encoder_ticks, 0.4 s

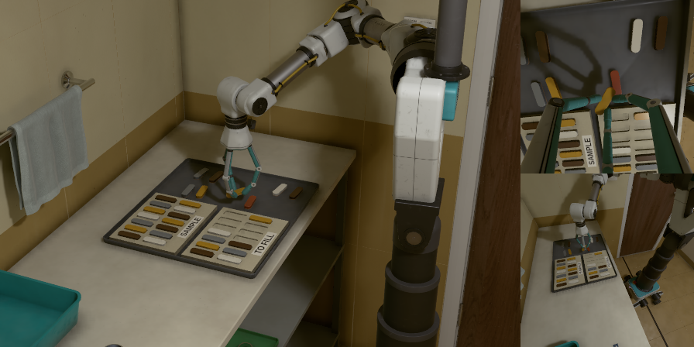R joints 83 60 -110 111 76 -68 -82, 509 -317 54, 0 -1 -100, -73 68 -1, 21, tips 0 -19 199, 14 9 198, -13 9 199. Torso joints 440. Base. Camera -88 1541 1188, 24 -84 -48, -96 -27 -1
2997,2728,794,3314,2908,1280,1120,21,0,-19,199,14,9,198,-13,9,199,440,0,0,2048

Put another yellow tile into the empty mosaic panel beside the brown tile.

2942,2654,831,3425,2835,1228,1704,7,0,-11,197,12,4,197,-11,3,197,440,0,0,2048
